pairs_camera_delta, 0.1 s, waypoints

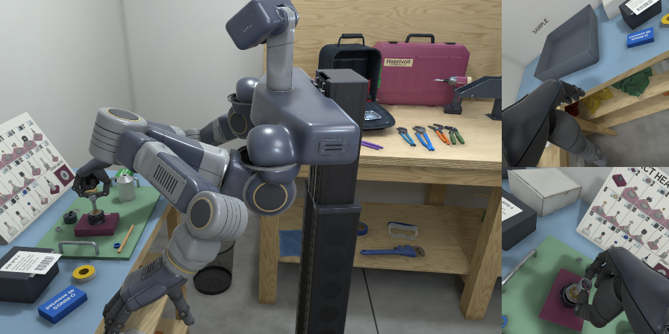R -462 93 1189, 1 97 25, -100 1 0, 9, tips 17 29 106, 18 62 108, 7 44 67, -10 42 60, -21 41 54. L -163 256 675, 0 91 42, 100 -3 8, 96, tips 15 12 123, 21 -106 124, 4 -106 125, -13 -107 122, -28 -104 102. Base. Camera 699, 1 -91 -42

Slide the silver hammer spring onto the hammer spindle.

R: position x=+0 y=+6 z=+2 rotation rx=-0.6 ry=+0.1 rz=+0.7 grip=-3 thumb thumb_x=+0 thumb_y=+1 thumb_z=-1 index index_x=+0 index_y=-3 index_z=-1 middle middle_x=+0 middle_y=+0 middle_z=-1 ring ring_x=+0 ring_y=+0 ring_z=-1 little little_x=+1 little_y=+0 little_z=+0 | L: position x=+0 y=+0 z=+0 rotation rx=+0.0 ry=+0.0 rz=+0.1 | base forward=+0 left=+0 turn_left=+0.0
